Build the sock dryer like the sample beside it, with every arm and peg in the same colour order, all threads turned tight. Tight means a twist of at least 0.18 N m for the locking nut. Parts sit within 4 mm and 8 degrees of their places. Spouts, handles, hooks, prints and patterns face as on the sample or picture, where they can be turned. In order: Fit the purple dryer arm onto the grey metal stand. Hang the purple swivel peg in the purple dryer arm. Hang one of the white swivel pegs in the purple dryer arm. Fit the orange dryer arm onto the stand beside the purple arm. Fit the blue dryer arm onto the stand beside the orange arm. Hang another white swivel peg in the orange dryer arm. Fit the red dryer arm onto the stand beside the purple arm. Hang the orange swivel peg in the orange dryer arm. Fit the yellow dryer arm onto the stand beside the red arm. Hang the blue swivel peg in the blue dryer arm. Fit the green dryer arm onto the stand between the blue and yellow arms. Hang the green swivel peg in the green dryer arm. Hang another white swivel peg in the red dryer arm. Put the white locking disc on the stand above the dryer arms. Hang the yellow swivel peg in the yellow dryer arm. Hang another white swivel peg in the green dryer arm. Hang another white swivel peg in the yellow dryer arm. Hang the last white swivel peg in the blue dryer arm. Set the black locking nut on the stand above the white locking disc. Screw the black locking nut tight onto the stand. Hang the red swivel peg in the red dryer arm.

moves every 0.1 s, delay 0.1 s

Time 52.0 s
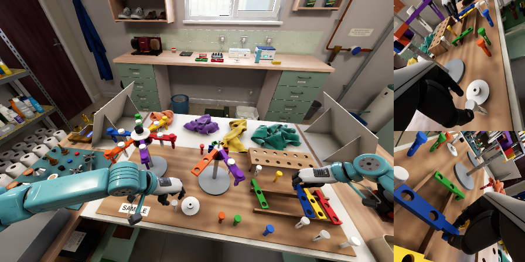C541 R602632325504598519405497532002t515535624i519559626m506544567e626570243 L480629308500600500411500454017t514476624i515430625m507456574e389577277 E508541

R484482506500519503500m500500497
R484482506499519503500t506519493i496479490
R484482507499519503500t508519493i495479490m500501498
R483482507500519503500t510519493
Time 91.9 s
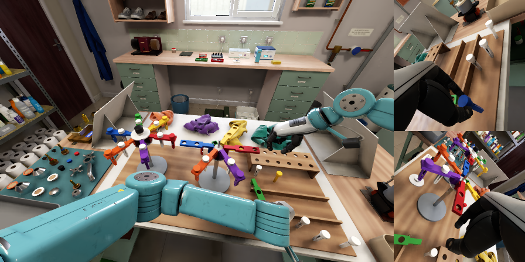C541 R571593335502600504406500535012t515528624i515566625m506544573e624538263 L561626290500600500420500441009t515471624i516437625m506457571e469583293 E508541

R505553501499485500500 L493450522500515500500m500500497e487446535
R493552502498483499500 L491451524500516500500e484440533
R483550502499482499500 L489452525499516500500m500500497e481442526
R477547502499482500500 L486453526499517500500e478449519
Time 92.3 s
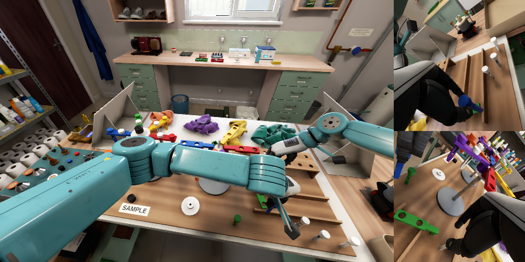C541 R574616335501600501401500514012t515528624i515566625m507544574e618549269 L558605299500600500409500459009t515471624i516438625m506456567e464563306 E508541

R476543502499485500500 L483454527500517500500
R481535501500489500500 L480456528500517500500
R488526500500494500500 L477459528499517500500
R495514500 L473463529499516500500
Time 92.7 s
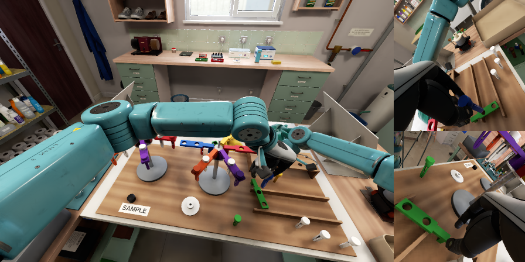C541 R565634336500600500400500492012t515528624i515566625m507544574e606560278 L551585310501600500402501482009t515471624i516438625m506456565e455546312 E508541

L469466529500516500500
L464471529500516501500
L460476529500515501500
L457482528500514500500
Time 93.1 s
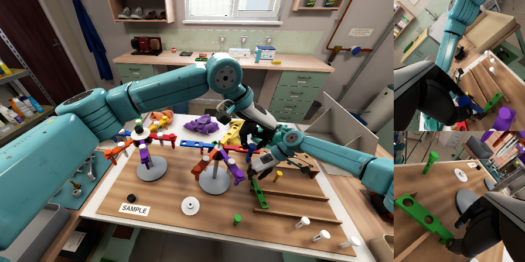C541 R564637336500600500400500490012t515528624i515566625m506544574e604562279 L538570322501600500400501506009t515471624i516438625m506456565e446541313 E508541

L454487527500513500500
R500500500500499500500 L452493526500511500500
L451497524500510501500
R500500500500500500500 L450502522500509501500
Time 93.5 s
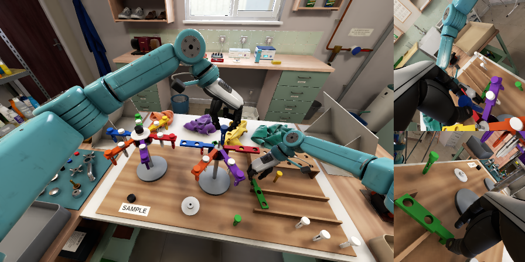C541 R564637336500600500401500490012t515528624i515566625m507544574e604562279 L518564334501600499403502525009t515471624i516438625m506456565e436541313 E508541

L450506521500509501500
L452513520500508500500
L458518517500506500500
L471521511500504501500
